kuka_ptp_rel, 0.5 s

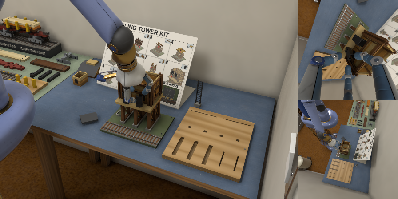R joints 68 28 4 115 39 33 -100, 342 -366 178, 41 2 -91, 91 4 41, 36, tips 0 -26 147, 22 13 147, -23 13 147. Torso joints 572. Base. Camera -429 -750 733, 76 33 -56, 41 -91 1

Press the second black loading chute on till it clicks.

PTP_REL {A1 -0.03, A2 3.88, A3 1.71, A4 -0.56, A5 1.89, A6 -3.64, A7 -1.68}
GRIP(36.0)
